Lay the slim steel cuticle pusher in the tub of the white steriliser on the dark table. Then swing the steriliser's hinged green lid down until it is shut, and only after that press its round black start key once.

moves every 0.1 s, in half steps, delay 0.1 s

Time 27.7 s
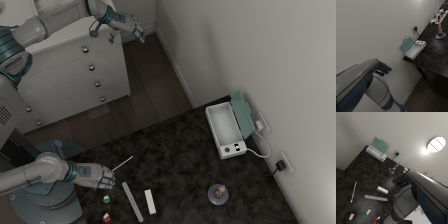C568 R442822323499600501600500504093t515490622i521603619m504605623r487605619l472601598e354731280 L467802445500600500400500496093t515510622i521397619m504395623r487394619l472398598e393723385

hold
Lm500501500
Li498500500m500515501r500508502l500502501
Li496500500m500539494r500536501l501519507
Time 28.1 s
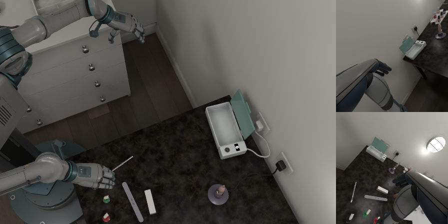C568 R442822323499600501600500504093t515490622i521603619m504605623r487605619l472601598e354731280 L467802445500600500400500496093t515510622i521397619m504396623r487395619l472399598e393723385

Li495500500m501557477r501558485l504543503
Lm502550466r503560464l508560482
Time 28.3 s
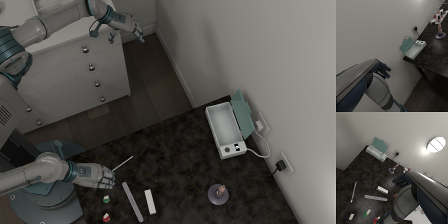C568 R442822323499600501600500504093t515490622i521603619m504605623r487605619l472601598e354731280 L467802445500600500400500496085t515510622i518397619m504424621r487418622l472410604e393723385

Lm502528471r504537462l509547467
Lr503515473
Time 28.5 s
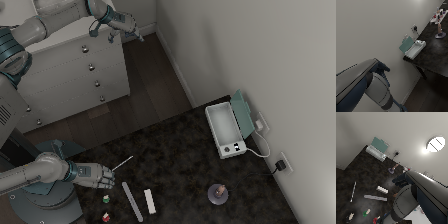C568 R442822323499600501600500504093t515490622i521603619m504605623r487605619l472601598e354731280 L467802445500600500400500496068t515510622i516397619m505458597r490461598l477454595e393723385

Lm501503494r501502490l503506488
Lt500499500i500501500m500501498r500501495l502502494
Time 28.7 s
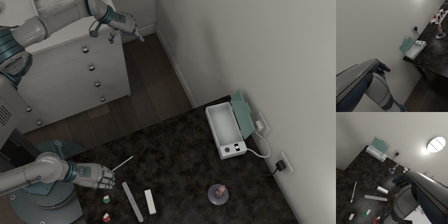C568 R442822323499600501600500504093t515490622i521603619m504605623r487605619l472601598e354731280 L467802445500600500400500496065t515510622i516397619m506463588r491468582l481466574e393723385

R492492492 L505504487500504500500t500488500i499511503r500501497e493496505
R483478479 L514512466500508500500t500488500i499510503e488494507
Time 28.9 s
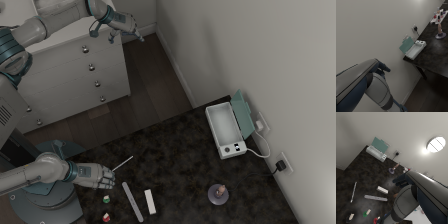C568 R442822323499600501600501505093t515490622i521603619m504605623r487605619l472601598e354731280 L467802445500600501400500496063t515509622i516398619m506463587r491468580l481467572e393723385

R476466469 L521520441500514500500t500489500e485494506
R470460465 L529526419500522500500t500491495i500507499e490496502
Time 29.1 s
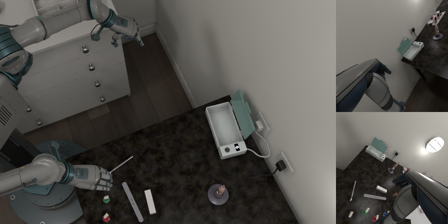C568 R440819320500600501600500505093t515490622i521603619m504605623r487605619l472601598e351731278 L469804440500600500400500500049t515499622i515406621m506463587r491469579l482468571e392722386

R468458461 L531532404500526500500t500489487i500511489e493496503
R471460462 L527534400500526500500t500491487i501513484e495500498
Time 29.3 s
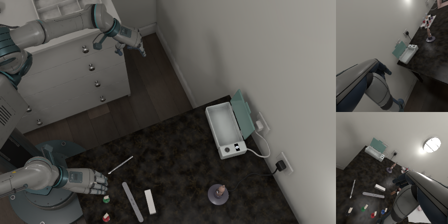C568 R437815316500600501600500505093t515490622i521603619m504605623r487605619l472602598e345732275 L473807431500600501400500509041t515493619i515410621m506463587r491469578l482468570e391722386

R471460462e446532455 L520534398499528498500t501491489i501510486e497500497
R469460463e449548446 L513534397499528498500t502489493i502510493e495494513
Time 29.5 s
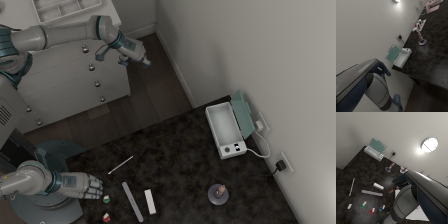C568 R434810312500600501600500505093t515490622i521603619m504605623r487605619l472602598e338733272 L475811420500600501402499519030t515487610i516420610m506463587r491469578l482468570e390722385

R473464466e459546454 L502532397500530500500t502488496i502510498e494492516
R480470474e470538469 L493532396498530501500i501506499e496498502
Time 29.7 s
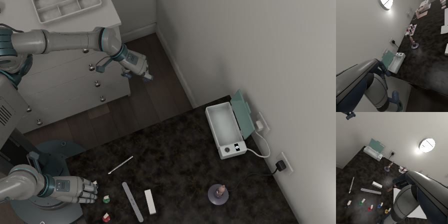C568 R430806308500600501600500505093t515490622i521603619m504605623r487605619l472602598e332738266 L477815408500600501405500530020t517480606i517425606m506463587r491469578l482468570e389721386

R487482484e483524481 L485534398497530499500t500496499i500505499e495494513
L477534399497532499500e495490524
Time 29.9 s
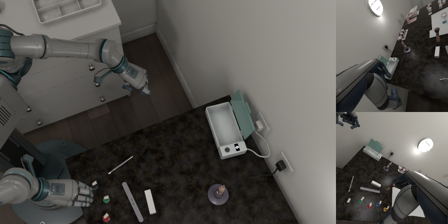C568 R428803306500600501600500505093t515490622i521603619m504605623r487605619l472602598e328742262 L476819397500600501409499541013t518474605i517430605m506463587r491469578l482468570e389721386

L468530403498532501500i500502500e495492515
L460530404500532500500t499502500i500501500e498492520
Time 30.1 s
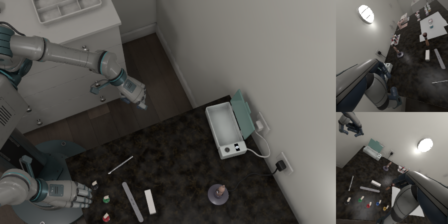C568 R428803305500600501600500505093t515490622i521603619m504605623r487605619l472602598e327744261 L473822385500600501414500552011t517474604i517431605m506464587r491469578l482468570e388720388

L452528405500530500500t500497499i501506498m500501498r500500497l501500499e501490528
L448526407498530501500t500499500i500501500m500500499r500500499l501500500
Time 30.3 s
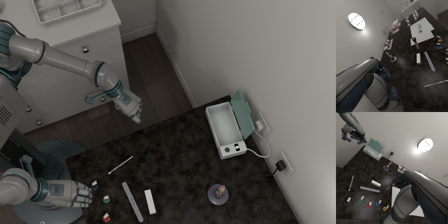C568 R428803305500600501600500505093t515490622i521603619m504605623r487605619l472602598e328743261 L468826375500600501421500561011t517474604i517432605m506464587r491469578l482468570e388720390

L448526413498530501500t501496499i501504499m500501498r500500498l501500499e505500507
L451526419498528501500t501500500i500497501m500500501r500500501l500500501e517498521
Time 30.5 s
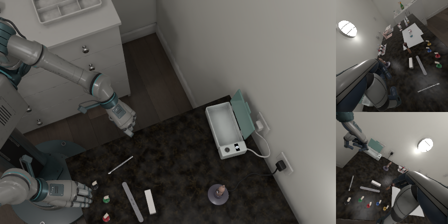C568 R428803305500600501600500505093t515490622i521603619m504605623r487605619l472602598e328743261 L462828365500600501429500570008t517472604i518434605m506464586r491469577l482468570e388719391

L459520435498522501500e519498518
L472514453498516501500
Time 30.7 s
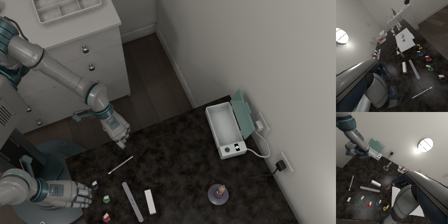C568 R428803305500600501600500505093t515490622i521603619m504605623r487605619l472602598e328744261 L457831356500600500436500577007t518471604i518434605m506464586r491469578l482468570e389719393

R500500500 L483508475498510501500
hold
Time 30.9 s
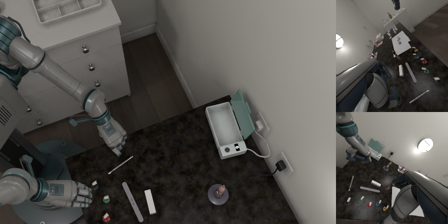C568 R428803305500600501600500505093t515490622i521603619m504605623r487605619l472602598e328743261 L455832352500600500440500580009t518472604i518432605m506464587r491469578l482468570e391719393

hold
hold
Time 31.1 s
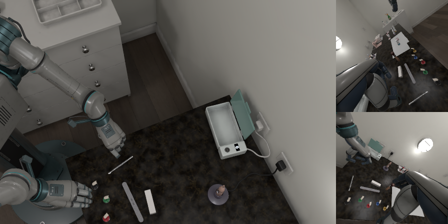C568 R428803305500600501600500505093t515490622i521603619m504605623r487605619l472602598e328743261 L454832351500600500441500580009t518472604i518432605m506464587r491469578l482468570e391719393

hold
hold
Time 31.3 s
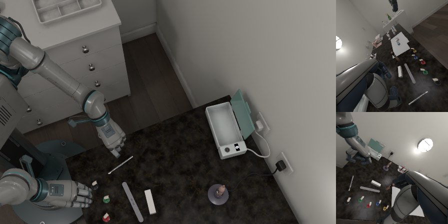C568 R428803305500600501600500505093t515490622i521603619m504605623r487605619l472602598e328743261 L454832351500600500441500580009t518472604i518432605m506464587r491469578l482468570e391719393

R500502500 L500502500
R500510500e500510500 L500510500e500510500
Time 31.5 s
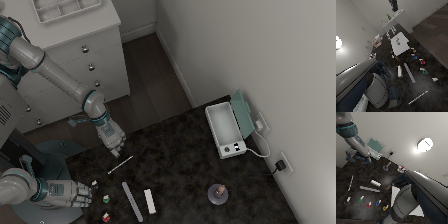C568 R428803305500600501600500505093t515490622i521603619m504605623r487605619l472602598e328743261 L454832351500600500441500580009t518472604i518432605m506464587r491469578l482468570e391719393

R500520500e500522500 L500520500e500520500
R500530500e500530500 L502530499e498530501
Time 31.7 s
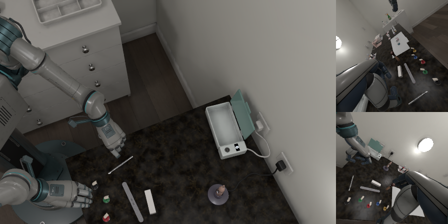C568 R428804305500600501600500505093t515490622i521603619m504605623r487605619l472602598e328744261 L454834351500600500441500580009t518472604i518432605m506464587r491469578l482468570e391720393

R500536500e500538500 L502538499e498538501
R500544500e502544499 L500546500e501544497
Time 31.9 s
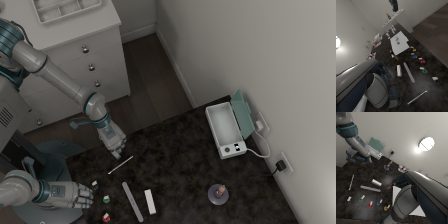C568 R428808305500600501600500505093t515490622i521603619m504605623r487605619l472602598e328747261 L454838351500600500441500580009t518472604i518432605m506464587r491469578l482468570e391723393

R500552500e504544498 L500552500e507544495
R500552500e502542499 L500550500e507542497
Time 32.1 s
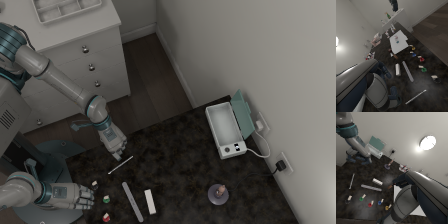C568 R428813305500600500600500505093t515490622i521603619m504605623r487605619l472602598e328752261 L454843351500600500440500580009t518472604i518432605m506464587r491469578l482468570e391728393

R500544500e500540500 L500542500e502540499
R500536500e500540500 L500536500e496538502
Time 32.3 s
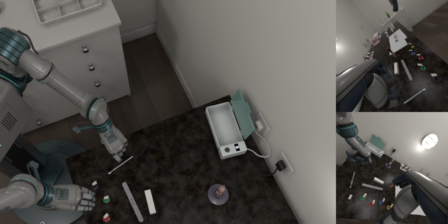C568 R428819305500600501600500505093t515490622i521603619m504605623r487605619l472602598e328757261 L454848351500600500441500580009t518472604i518432605m506464587r491469578l482468570e392733392

R500538500e500540500 L500538500e498540501
R500542500e500540500 L500542500e500542500
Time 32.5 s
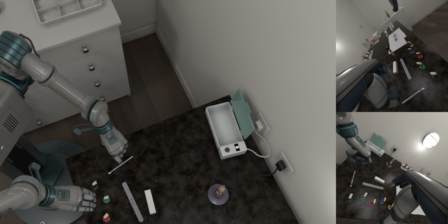C568 R428823305500600501600500505093t515490622i521603619m504605623r487605619l472602598e328761261 L454852351500600500440500580009t518472604i518432605m506464587r491469578l482468570e392737392

R500544500e500542500 L500544500e500542500
R500540500e500542500 L500542500e498542501
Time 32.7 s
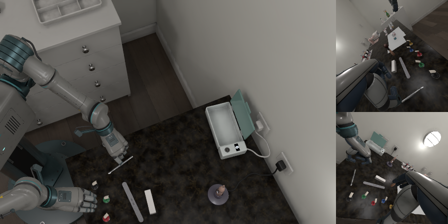C568 R428828305500600501600500505093t515490622i521603619m504605623r487605619l472602598e328766261 L454857351500600500441500580009t518472604i518432605m506464587r491469578l482468570e392742392

R500540500e500542500 L500540500e498540501
R500538500e500540500 L500538500e498540501
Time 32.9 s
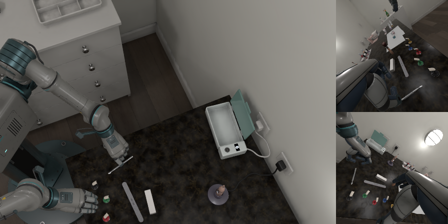C568 R428832305500600501600500505093t515490622i521603619m504605623r487605619l472602598e328770261 L454862351500600500440500580009t518472604i518432605m506464587r491469578l482468570e392747392

R500540500e500540500 L500540500e500540500
R500542500e500540500 L500544500e502540499
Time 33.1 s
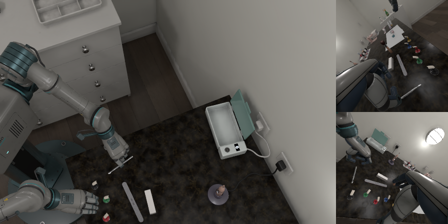C568 R428836305500600501600500505093t515490622i521603619m504605623r487605619l472602598e328775261 L454866351500600500441500580009t518472604i518432605m506464587r491469578l482468570e392751392

R500542500e500540500 L500540500e500540500
R500540500e500540500 L500538500e498540501
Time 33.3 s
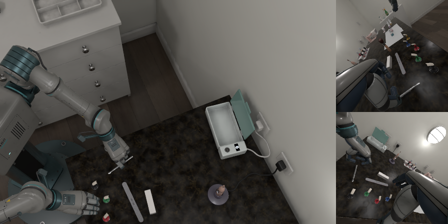C568 R428842305500600501600500505093t515490622i521603619m504605623r487605619l472602598e328782261 L454872351500600500441500580009t518472604i518432605m506464587r491469578l482468570e392758392

R500540500e500542500 L500540500e498540501
R500540500e500542500 L500542500e500542500
